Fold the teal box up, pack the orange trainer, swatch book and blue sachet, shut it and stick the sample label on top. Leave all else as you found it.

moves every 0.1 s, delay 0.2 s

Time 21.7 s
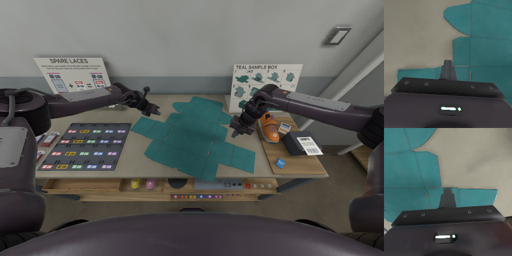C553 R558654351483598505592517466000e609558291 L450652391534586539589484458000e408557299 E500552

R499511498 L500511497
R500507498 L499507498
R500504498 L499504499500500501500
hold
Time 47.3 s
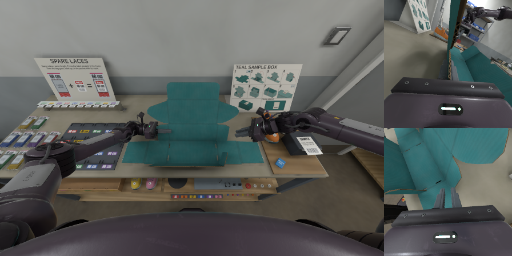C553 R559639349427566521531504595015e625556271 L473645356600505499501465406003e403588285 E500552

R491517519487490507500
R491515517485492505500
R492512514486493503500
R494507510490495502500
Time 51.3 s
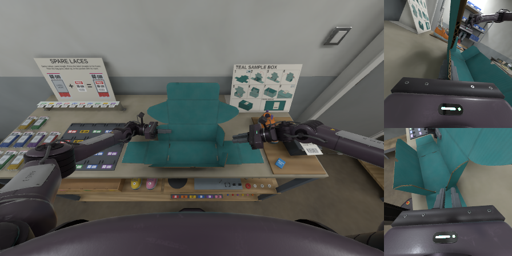C553 R558636337421558521525500597015e632556254 L473644356600504499501465406003e403588285 E500552

R543479488498500496500 L496488499500500493500
R542483489497502496500 L496488498500500493500
R541489489496503497500 L496487498500500492500
R540495489497505497500 L495487499500500492500
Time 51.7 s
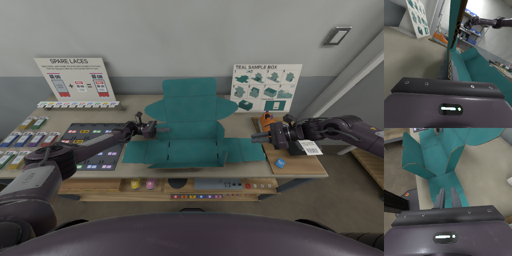C553 R577628333424562520524498597015e633554244 L471640356600496499498466406003e403590283 E500552

R539501489498506497500 L495488499500500493500
R537507489499506498500 L496490498501500493500
R533510490499506498500 L496491499501500494500
R520507494499504498500 L498494499500500496500
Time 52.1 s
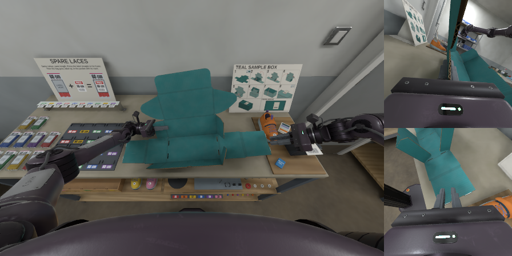C553 R595627328429566524532500595015e634554237 L469635356599486499495466406003e404593282 E500552

hold
R499499499
hold
hold
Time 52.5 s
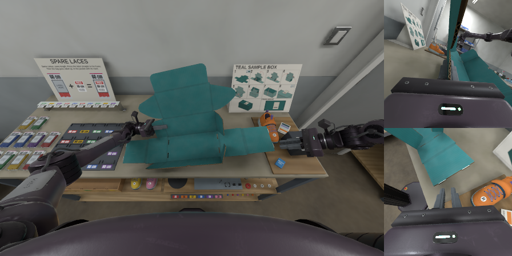C553 R602630326431567527536500593015e634554236 L469634356598482499493467406003e404594282 E500552

hold
L498498498
hold
hold
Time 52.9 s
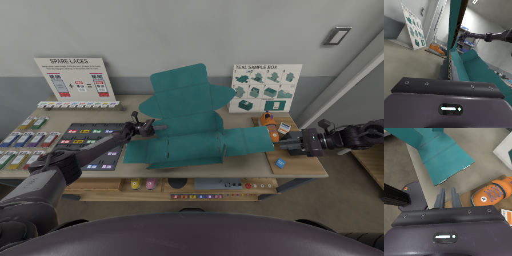C553 R602629326431567527536500593015e634554236 L469634356598482499493467406003e404594281 E500552

hold
R498510499500501500500
R497520498500502500500
R496520497500503500500
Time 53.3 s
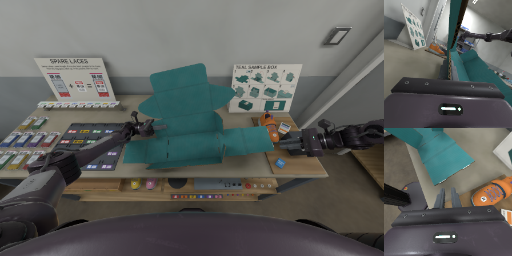C553 R602630327431567527536500593015e634554236 L468634356598482499493467406003e404594281 E500552

R494516498501502500500
R487512497502502501500
R479508498503502502500
R474505497502503503500e499504496 L500501499500500500500
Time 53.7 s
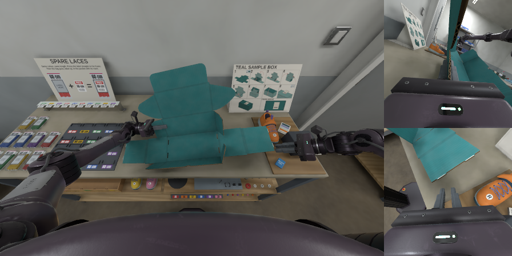C553 R600639326432567529539500592015e634554236 L468634356598483499493467406003e404594281 E500552

R471502498501505506500 L501504499500500502500
R474498499499508509500 L502506498500500504500
R478496499497511512500 L504509498501500505500
R481495500495513516500 L505512498501500507500
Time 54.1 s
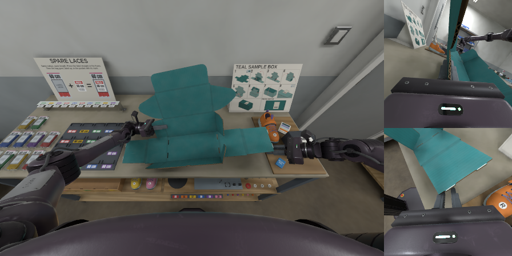C553 R589640325429561535545502589015e634555234 L469635357599486499495466406003e403593282 E500552

R482493501493515519500 L505513499500500508500
R482492501491516520500 L504513499500501508500
R481491500491517521500e501499503 L504511499500501507500
R479487500492519522500e501497503 L503509498500500506500
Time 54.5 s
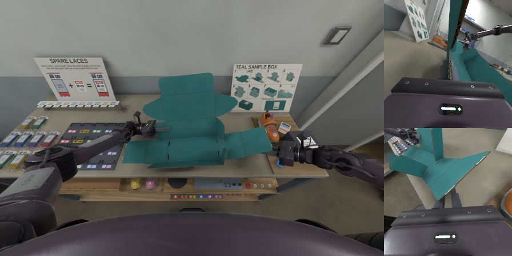C553 R580638326424546545560524577015e634555232 L471640356600497500498466406003e403590284 E500552

R477483499492519521508e500498501 L501506498501500504500
R476480497492519520500e500498501 L500502498
R476480497492518520517e499499502
R477484497492517518500e501501505
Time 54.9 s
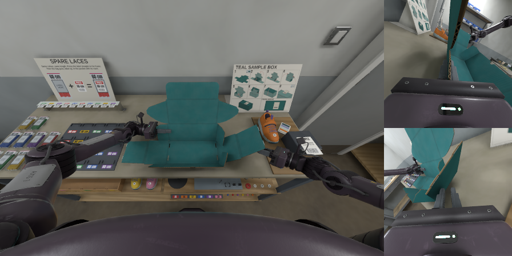C553 R571633326427529562566554553014e634554231 L472645356600504499501466406003e403589285 E500552

R478488496491516516526e501502507
R478490495489515516500e500503508
R479492495488515516500e500505510 L499499499500499501500
R479494495488515515500e501507514 L499499498502499501500
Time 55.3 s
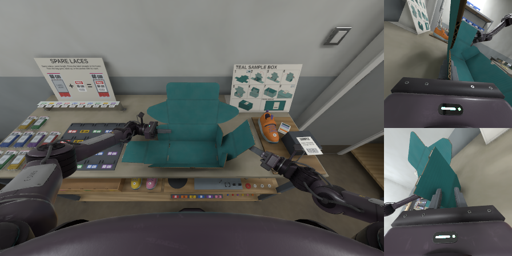C553 R561627325438521576558577526040e634554233 L473645356600504499500466406003e404589286 E500552

R479496494490514514530 L500499497504499501500
R478502495495511512500 L500498495507500501500
R477507497501509510532e494534539 L499498493510500501500
R479509498503509509500 L499498492512500500500
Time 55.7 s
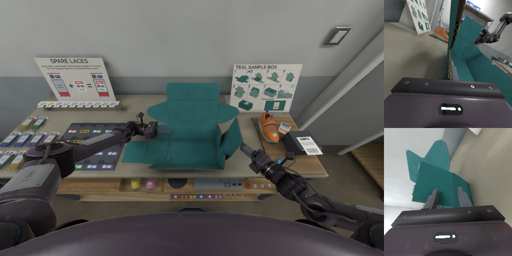C553 R552625323452521585542591501062e634559242 L473644356600505500501470405003e402587285 E500552

R481509497503509509500 L500498491513500501500
R483506497504509506500e481543524 L500498491513500501500
R484505497504510503500e480543515 L500499491513500501500
R487504498504510500500e479541508 L500499491512500501500
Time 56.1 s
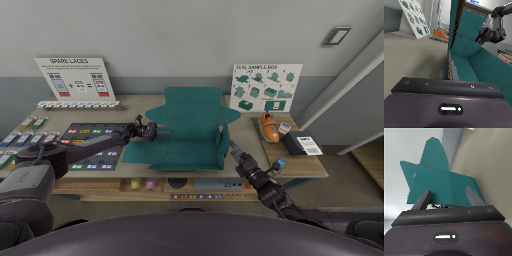C553 R544629322461512591528596499087e627578255 L473643352600505500501487401003e399586283 E500552

R489503499505511496500e478540501 L500499493510500501500
R491502499505512492500e477542489 L500499496
R492501499505512489497e476542474 L500500498
R494500499505512489500e474539466 L500500499501500501500
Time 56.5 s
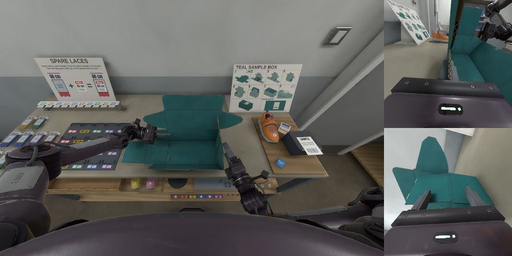C553 R538630321477506597530595501086e617596255 L473643350600505501501503400003e397585282 E500552

R496500498504511489500e474532467
R498500499503507493500e483519480
R498501500501502497500
hold
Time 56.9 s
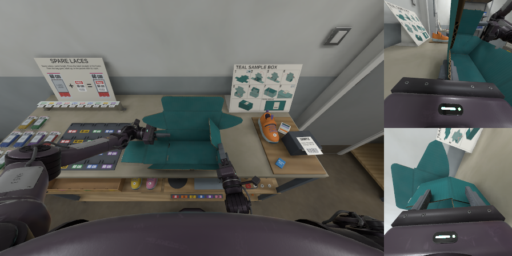C553 R537631321495502600544590500084e608609242 L472643350600505501501504400003e398585282 E500552

L503500499
hold
R500499499
hold
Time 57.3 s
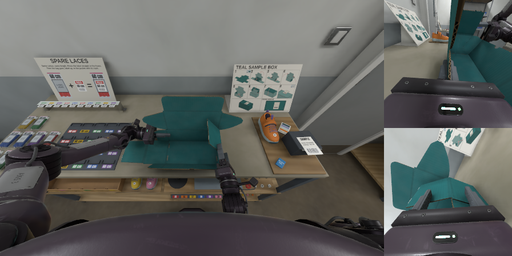C553 R536631321496502600545589500083e608610242 L473643350600505501501503400003e398585282 E500552

hold
R497499500
R495499500e497503496
R496499505501499501500e498502495
R498499511501498503500e500500498
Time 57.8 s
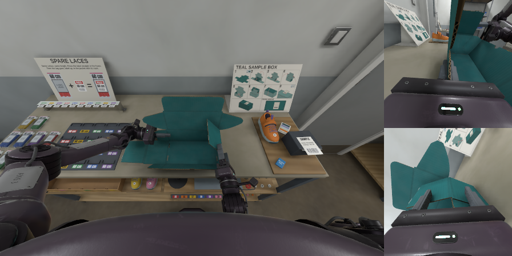C553 R536631321496502600545589500083e607611241 L473643349600505501501504400003e397585282 E500552

R501499518500497504500e503497501
R502499525500497505500e504497502
R502499530501496504500
R502499531501495503500
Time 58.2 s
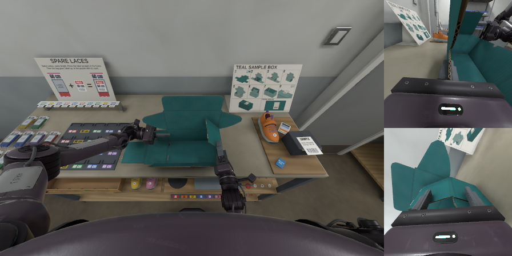C553 R536631327494502600541591501084e608610240 L472643350600506503503504400003e397584282 E500552

R502499531500495502500
R501499528500495500500
R499499522499494495500
R496500516499493490497
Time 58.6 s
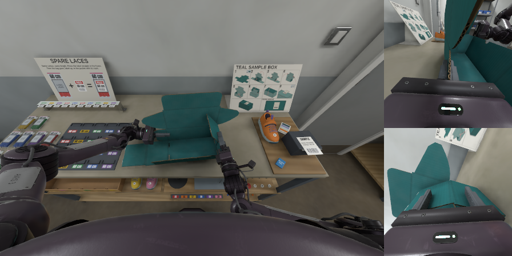C553 R537631340488501599538593504083e611606245 L471644351600506505505503400004e396584281 E500552

R494500508499494485500
R493501502498494481495
R492501499498494479500
R492502497498493478500
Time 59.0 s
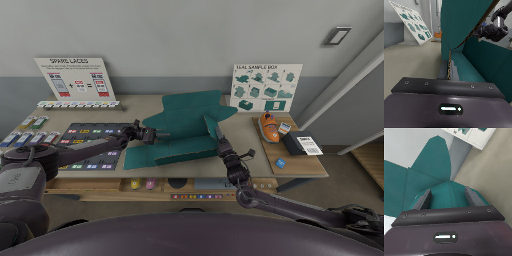C553 R536631346479506598553584506080e614602249 L472644350600505504504503400004e396584281 E500552

R493503497497494479500
R495504498496495481496
R496505498496496483500
R496505498497496485500
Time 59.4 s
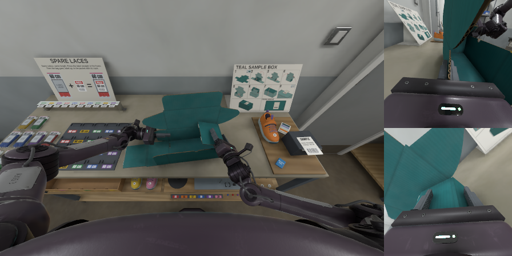C553 R533633345475517595576564509075e617599251 L472643350600505504504504400004e396584281 E500552

R497504498498497491500
hold
hold
R499502499498498497506
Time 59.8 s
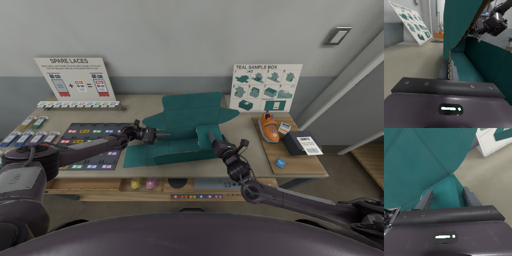C553 R532634344475525593586550510074e617598252 L472644350600505504504504400004e397584281 E500552

R499505499497497494500
R499506499497496493500
R499506498496496492500
R499505499497497489500
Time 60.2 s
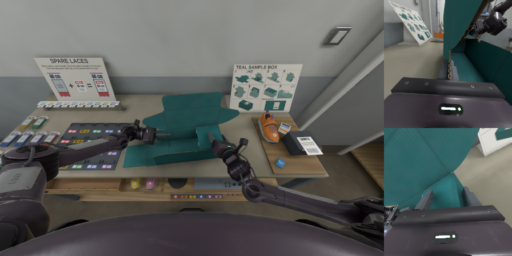C553 R531635344474529592588545511081e618596252 L472644350600505504504503400004e396584281 E500552

R498505499498497487496
R497504499497498486500e497500510
R497504498496498486492
R498506498495498486500
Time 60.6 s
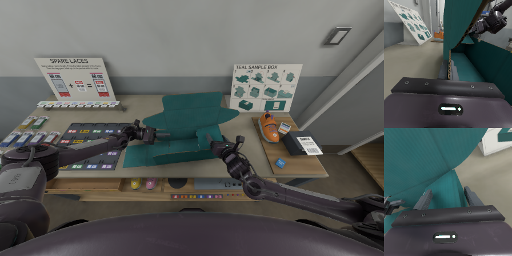C553 R531638344476538589594530513080e618596255 L472644350600505504504503400004e396584281 E500552

R500508497493499486495
R501509497491499488500
R501511496489498490489
R503512495487499492500
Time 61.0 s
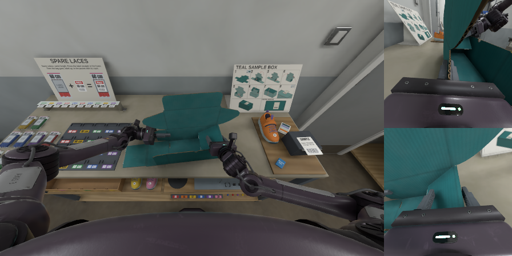C553 R530640343483550585599511513068e616596258 L472644350600505504504503400004e397584281 E500552

R502513492486499494490
R505512493487499495488
R505512492488498497490
R506510493490499498490
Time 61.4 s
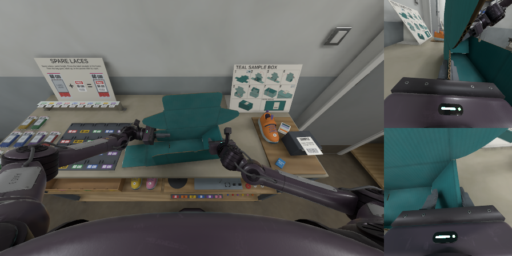C553 R532644342490566575599501513046e616597257 L472644350600506504504503400004e396584281 E500552

R506509493492500499490
R506508496494500500491
R505507497495499500490
R506505498497499500473
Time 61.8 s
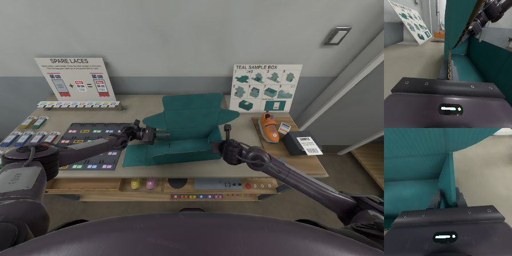C553 R535646340492575566599499513028e613602253 L472644350600506504504503400003e397584281 E500552

R504504499500499501500
R501503500501499501500
R503503501
R504502502
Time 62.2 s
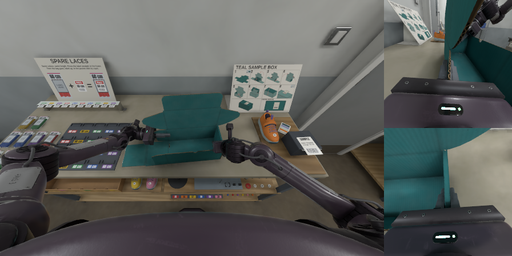C553 R537647340492576564599500513009e613603253 L472644350600506504504504400003e397584282 E500552

R505502503501499500500
R504501502502499500500
R503501502
hold
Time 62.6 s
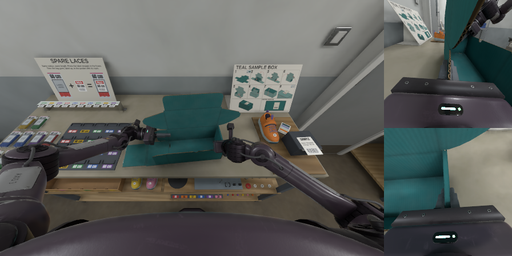C553 R538647340492576564599500513009e614602252 L473644350600506504504503400003e397584282 E500552

hold
R500506498495500500509
R499510495489500499500
R499514492485500497500e448543503
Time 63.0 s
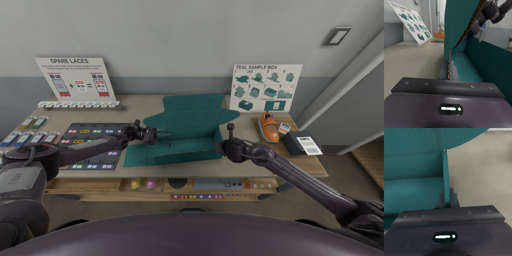C553 R538647341491577563599501513009e612604252 L473644350600506504504502400003e397584282 E500552

R500519490482500497500e435544511
R492516493484498499500e463514537
R494515495488498499509e518466556
R500516493488500498500e531449554
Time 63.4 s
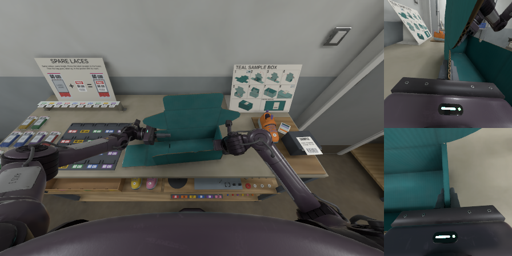C553 R537649339493588548599500513010e596615260 L472644350600506504504502400003e397584282 E500552

R505517491487501499500e521452543
R505518490485500498500e510457539
R505519490484501497500e503461535
R506518489483501497500e496464531
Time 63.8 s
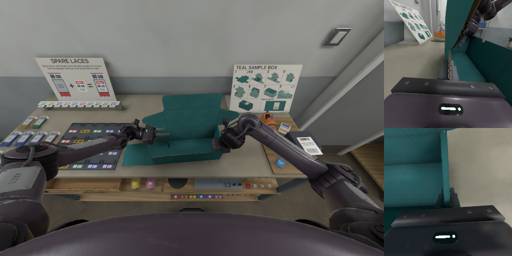C553 R537652335495595531599501514010e606593281 L472644351600506504504502400003e397584282 E500552

R506518488482501497500e491469528
R507517488483501497500e488473525
R507516488483501497500e485478522
R507514491488500497500e487488515
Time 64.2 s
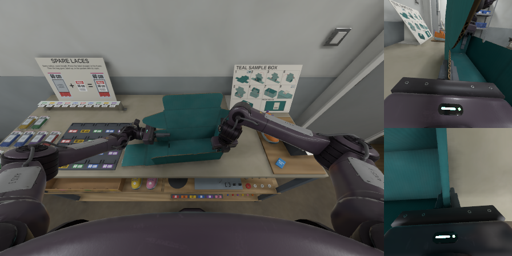C553 R538654331498600508599501513010e604578293 L472644351600506504504502400003e397584282 E500552

R507513495494500498510e491498507
R507514497495500498508e493500505
Re493500505
R506514497
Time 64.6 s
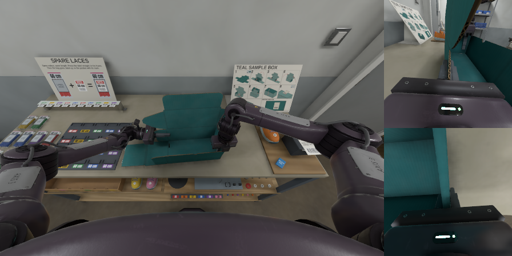C553 R538655330499600500599501513010e602573296 L472644351600506504504502400003e397584282 E500552

R506514497e493499505
R505514497e494498505
R505514497496501499497
R505510497
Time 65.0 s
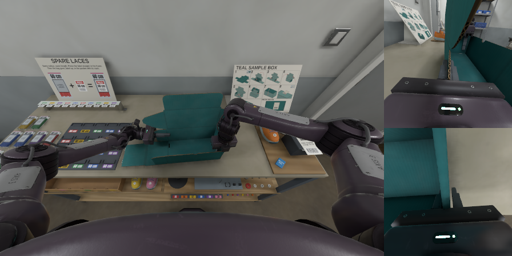C553 R539655330500600500599500513018e602571297 L472644351600506504504502400003e397584283 E500552

R505506497497501500497e497497503
R504504497e498494503
R504502497498501500497e496495504
Re496498503
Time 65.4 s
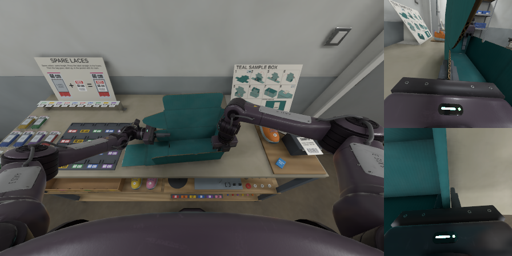C553 R539655329500600500599500513010e602569296 L473644350600506504504502400003e397584281 E500552

R502502498498500499500
R501502498
hold
R501502498498500499506
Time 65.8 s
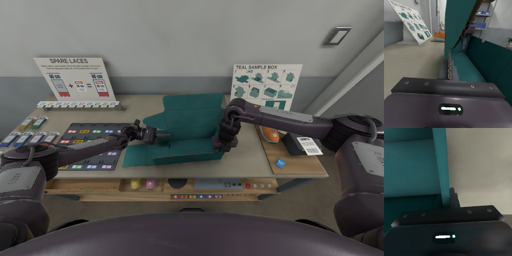C553 R539655329500600500599500513010e602568296 L473644350600506504504502400003e396584281 E500552

hold
R501501498e497494504
R501497498503501500500
R500493499510502500500
R500491501518501501500
R501490503524500503500
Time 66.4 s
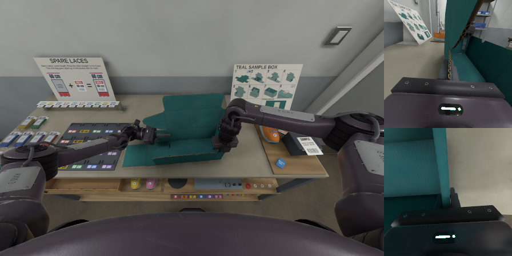C553 R539654329499600505599500512016e604566295 L473643349600505503503504400003e397584281 E500552

R501489505528500503500
R500488507531500504500
R500488506527500503500
R502491504519501502500
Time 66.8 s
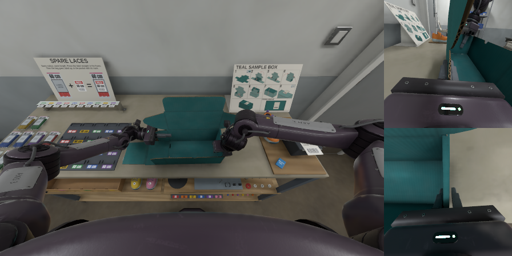C553 R538649331495591542599500512016e614567286 L474643349600505501501504400003e397584282 E500552

R501494503515500502500
R501495503514499502500e511492486
R502496503512500501500e506492492
R503498503
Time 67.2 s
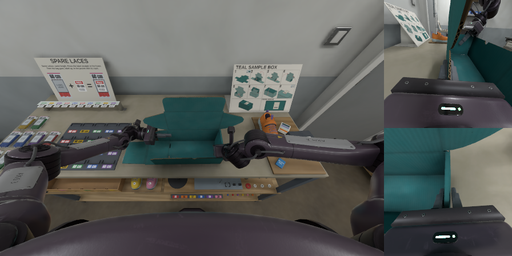C553 R537645334492575565599500511016e619566279 L474643349600504501501504400003e397585282 E500552

hold
hold
hold
R506500502502503500514
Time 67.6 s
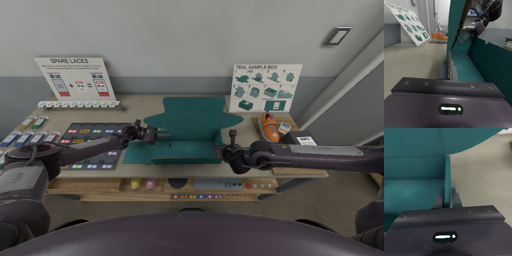C553 R538644334492571570599500511016e621566278 L474643349600505501501504400003e397585282 E500552

R509499502502505500500
R507499499502505500500
R503501493503504500500
R498502489
